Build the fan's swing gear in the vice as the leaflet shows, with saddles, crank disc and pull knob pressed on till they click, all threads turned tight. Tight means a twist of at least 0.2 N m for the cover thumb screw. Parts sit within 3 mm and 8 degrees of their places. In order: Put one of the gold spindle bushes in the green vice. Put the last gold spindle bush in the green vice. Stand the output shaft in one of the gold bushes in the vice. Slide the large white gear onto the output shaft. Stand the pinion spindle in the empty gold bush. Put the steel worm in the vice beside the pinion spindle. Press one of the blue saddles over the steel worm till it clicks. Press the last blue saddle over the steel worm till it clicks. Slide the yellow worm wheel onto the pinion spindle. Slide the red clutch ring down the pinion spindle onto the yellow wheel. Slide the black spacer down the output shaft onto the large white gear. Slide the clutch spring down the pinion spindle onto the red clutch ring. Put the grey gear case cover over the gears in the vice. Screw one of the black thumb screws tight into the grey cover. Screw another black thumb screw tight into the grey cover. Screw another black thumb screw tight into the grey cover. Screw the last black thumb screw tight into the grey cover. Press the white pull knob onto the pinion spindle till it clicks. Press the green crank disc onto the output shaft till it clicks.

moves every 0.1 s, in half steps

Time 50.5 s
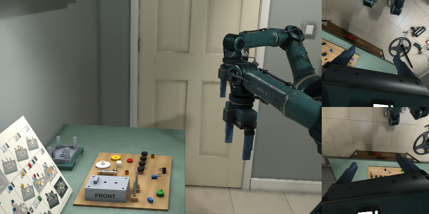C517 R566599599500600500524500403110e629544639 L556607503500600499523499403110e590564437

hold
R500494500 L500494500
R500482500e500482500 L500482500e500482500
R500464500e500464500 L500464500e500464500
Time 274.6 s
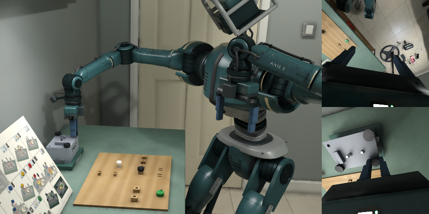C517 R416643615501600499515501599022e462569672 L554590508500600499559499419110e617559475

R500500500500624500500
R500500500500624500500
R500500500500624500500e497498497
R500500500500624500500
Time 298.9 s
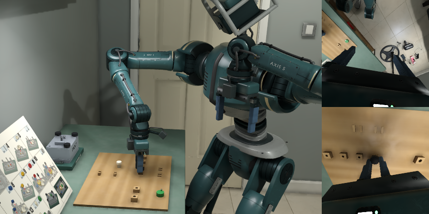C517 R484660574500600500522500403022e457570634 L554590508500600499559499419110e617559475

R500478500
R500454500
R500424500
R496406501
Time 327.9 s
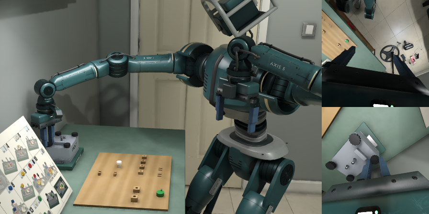C517 R397644589500600500457500410026e457574631 L554590508500600499559499419110e617559475

R498500494500378500500e499500493
R499500493502376499500 Le499506498
R502500490502376499500
R505502493502376499500
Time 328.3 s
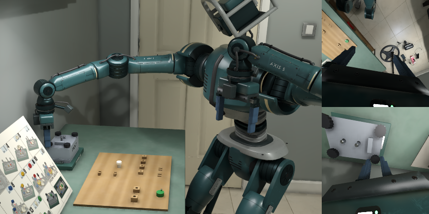C517 R397644588500600500543500410027e458575630 L554590508500600499559499419110e617560475

R505500496502376499500
R505500496502376499500e499496498
R505500496502376499500
R506498498502384499500
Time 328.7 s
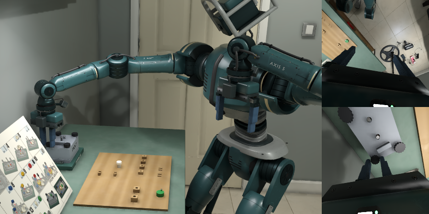C517 R398644587500600500597500477027e458575630 L554590508500600499559499419110e617559475

R506502501500426497500
R501500502500472500500
hold
R500498500500500500500
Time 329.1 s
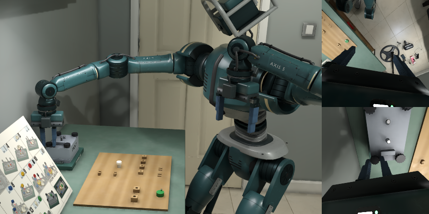C517 R399644587500600500599500510027e457575632 L554590508500600499559499419110e617559475

hold
hold
R497502500500544500473
R494500499498586501500
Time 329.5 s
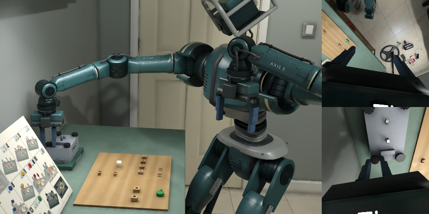C517 R398644587500600500600500499026e457575631 L554590508500600499559499419110e617559475

R494500502498606501500e499494493
R494500502498606501500
R495500504501606502500
R495500504500606503500
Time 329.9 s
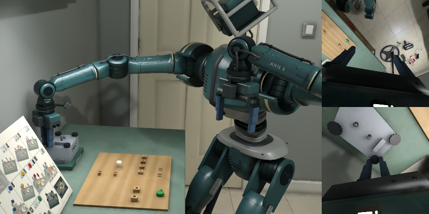C517 R397644587501600500572500431022e458575629 L554590508500600499559499419110e617560475

R497500505500608503500
R497500505500600503500
R498500504500566500500
hold
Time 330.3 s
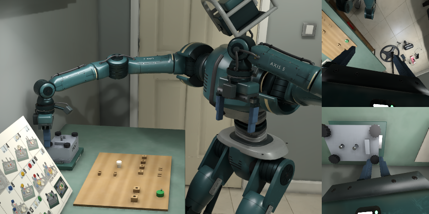C517 R397644588500600500516500401022e458575630 L554590508500600499559499419110e617559475

hold
hold
R498500501501502502510
R498500501501502502507
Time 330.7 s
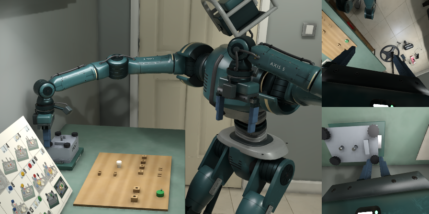C517 R397644588500600500513500401026e458575630 L554590508500600499559499419110e617560475

hold
hold
hold
hold
R514476499e496470524 Le500500500
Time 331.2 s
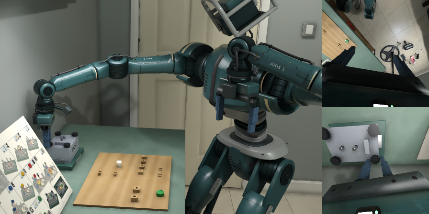C517 R397644589500600500513500401029e458575630 L554590508500600499559499419110e617560475

R530454499
R558460499500502500500
R584486496499504498500
R601500495499504498500
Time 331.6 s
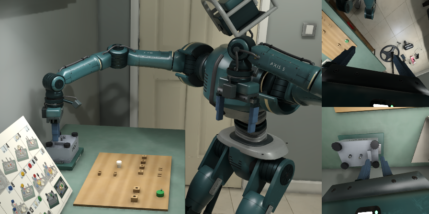C517 R405637588500600500512501401029e457566643 L554590508500600499559499419110e617560475

R610500496499504498500e508472563
R614500495499504498500e509476552
R616500493499504498500e508482542
R616502493502504499500e508486532
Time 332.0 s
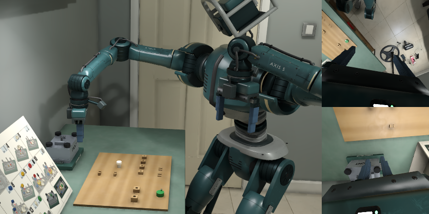C517 R428637588500600500509500400029e458561655 L554590508500600499559499419110e617560475

R614502495502504499500e507484525
R611506494499504498500
R609510494499504498500
R591530495500504497500
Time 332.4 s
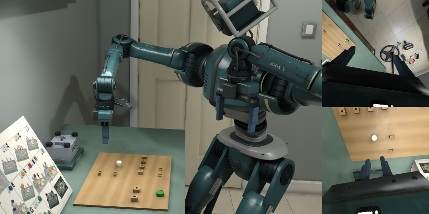C517 R452638587499600500507500400029e459559658 L554590508500600499559499419110e617560475

R567552497
R540564498
R518562500e494520479
R506540501e497510487
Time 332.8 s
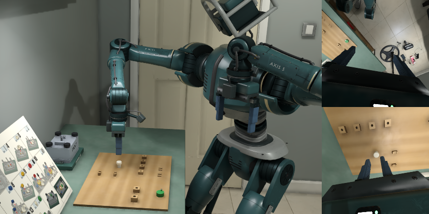C517 R464650587500600500505500400029e458564655 L554590508500600499559499419110e617560475

R500518500e499506498
hold
hold
hold
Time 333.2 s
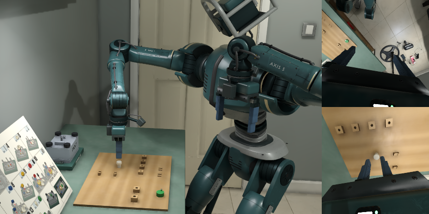C517 R464652587500600500505500400029e458564654 L554590508500600499559499419110e617560475

hold
hold
R500518497500500500503e497500487 Le504492499
R501536494
R500544497
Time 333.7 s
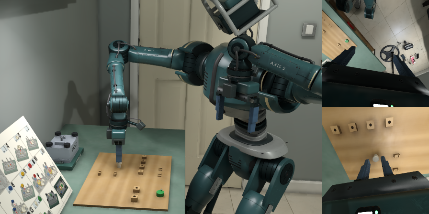C517 R464657586501600500505500400032e457565652 L554590508500600499559499420110e617559475

R500538500
R500520500
hold
hold
R499500498
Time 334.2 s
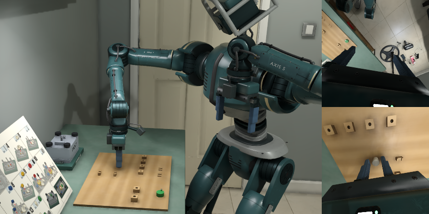C517 R464661586500600500505500400032e457568650 L554590508500600499559499420110e617559475

R499500498501500502468
R500500500
R500500500500500500500
hold
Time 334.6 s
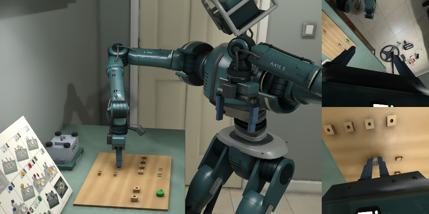C517 R464661586500600501505501400019e457568650 L554590508500600499559499419110e617559475

R500500500
hold
hold
R500472500
R500442500
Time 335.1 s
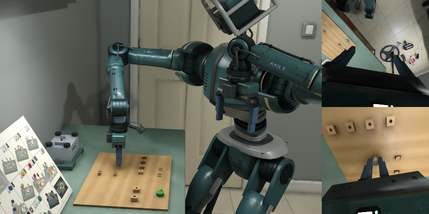C517 R464659586500600500505500400018e457567651 L554590508500600499559499419110e617559475

R500416500
R497404500e509454524
R486398501500502500500e511452527
R469404507e513460526
